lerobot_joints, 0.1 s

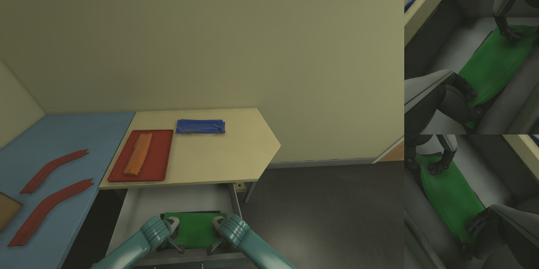R joints 9 14 -46 94 2 -70 32, 321 -74 660, -31 -8 -95, 91 26 -32, 27, tips 15 26 124, 21 68 125, 4 68 125. L joints 8 22 -46 98 4 -69 39, 320 121 659, -31 6 -95, -93 16 31, 26, tips 15 -27 124, 21 -67 125, 4 -67 125. Torso joints 324. Base. Head 0 41. Camera 146 0 1388, 75 0 -66, 0 -100 0
{"right_j1.pos": 9.0, "right_j2.pos": 13.7, "right_j3.pos": -46.0, "right_j4.pos": 93.9, "right_j5.pos": 1.9, "right_j6.pos": -69.7, "right_j7.pos": 31.7, "right_grip.pos": 28, "right_thumb_x.pos": 15.0, "right_thumb_y.pos": 25.7, "right_thumb_z.pos": 123.9, "right_index_x.pos": 21.2, "right_index_y.pos": 67.7, "right_index_z.pos": 125.0, "right_middle_x.pos": 4.4, "right_middle_y.pos": 67.8, "right_middle_z.pos": 125.4, "left_j1.pos": 8.2, "left_j2.pos": 21.6, "left_j3.pos": -45.9, "left_j4.pos": 97.9, "left_j5.pos": 4.4, "left_j6.pos": -68.8, "left_j7.pos": 38.6, "left_grip.pos": 27, "left_thumb_x.pos": 14.7, "left_thumb_y.pos": -26.6, "left_thumb_z.pos": 124.2, "left_index_x.pos": 21.3, "left_index_y.pos": -67.3, "left_index_z.pos": 125.3, "left_middle_x.pos": 4.0, "left_middle_y.pos": -67.3, "left_middle_z.pos": 125.4, "t1.pos": 324.2, "forward.pos": 0.0, "left.pos": 0.0, "turn_left.pos": 0.0, "pan.pos": 0.0, "tilt.pos": 41.2}

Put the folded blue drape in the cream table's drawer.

{"right_j1.pos": 9.2, "right_j2.pos": 13.3, "right_j3.pos": -46.0, "right_j4.pos": 93.9, "right_j5.pos": 2.9, "right_j6.pos": -71.9, "right_j7.pos": 31.4, "right_grip.pos": 28, "right_thumb_x.pos": 15.0, "right_thumb_y.pos": 25.6, "right_thumb_z.pos": 123.9, "right_index_x.pos": 21.3, "right_index_y.pos": 68.2, "right_index_z.pos": 125.2, "right_middle_x.pos": 4.4, "right_middle_y.pos": 67.2, "right_middle_z.pos": 125.4, "left_j1.pos": 8.5, "left_j2.pos": 21.1, "left_j3.pos": -46.0, "left_j4.pos": 97.8, "left_j5.pos": 5.6, "left_j6.pos": -70.9, "left_j7.pos": 38.1, "left_grip.pos": 27, "left_thumb_x.pos": 14.6, "left_thumb_y.pos": -26.2, "left_thumb_z.pos": 124.2, "left_index_x.pos": 21.2, "left_index_y.pos": -67.9, "left_index_z.pos": 125.5, "left_middle_x.pos": 4.0, "left_middle_y.pos": -67.2, "left_middle_z.pos": 125.6, "t1.pos": 324.2, "forward.pos": -0.2, "left.pos": -0.1, "turn_left.pos": 0.0, "pan.pos": 0.0, "tilt.pos": 41.2}
